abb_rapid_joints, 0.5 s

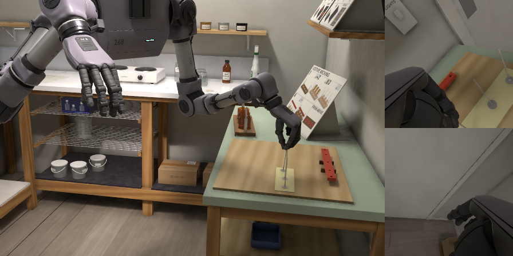R joints 25 47 128 47 -105 28, 483 -393 363, 0 0 -100, 100 0 0, 96, tips 15 -12 123, 26 105 124, 5 106 125, -16 106 122, -40 102 103. L joints -3 11 117 -1 -79 20, 452 344 102, 0 0 -100, -96 -28 0, 0, tips 15 -41 124, 21 -49 125, 5 -51 125, -11 -40 65, -27 -38 59. Torso joints 685. Base. Camera 1241 -868 571, -69 67 -28, 69 72 2
T_ROB_R: MoveAbsJ [25.0,46.8,128.2,47.4,-104.5,27.7], vmax, fine, tool0;
T_ROB_R: g_MoveTo 96.0;
T_ROB_R: Set_thumb [15.0,-12.1,123.1];
T_ROB_R: Set_index [25.9,105.4,124.4];
T_ROB_R: Set_middle [5.0,106.3,125.3];
T_ROB_R: Set_ring [-16.1,106.2,121.7];
T_ROB_R: Set_little [-39.7,102.0,103.2];
T_ROB_L: MoveAbsJ [-3.0,11.1,117.0,-1.2,-78.7,20.5], vmax, fine, tool0;
T_ROB_L: g_MoveTo 0.0;
T_ROB_L: Set_thumb [15.3,-40.9,124.0];
T_ROB_L: Set_index [20.5,-48.7,124.7];
T_ROB_L: Set_middle [5.0,-50.6,125.1];
T_ROB_L: Set_ring [-11.3,-39.7,65.1];
T_ROB_L: Set_little [-27.0,-37.5,58.7];
Set_torso [684.5];
Set_base [0.0,0.0,0.0];

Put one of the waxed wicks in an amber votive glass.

T_ROB_L: MoveAbsJ [-3.3,11.5,117.1,-0.9,-78.5,20.7], vmax, fine, tool0;
T_ROB_L: Set_thumb [15.2,-41.8,123.7];
T_ROB_L: Set_index [20.7,-47.6,124.3];
T_ROB_L: Set_middle [5.0,-49.7,124.8];
T_ROB_L: Set_ring [-11.3,-40.7,64.1];
T_ROB_L: Set_little [-27.0,-37.5,57.6];
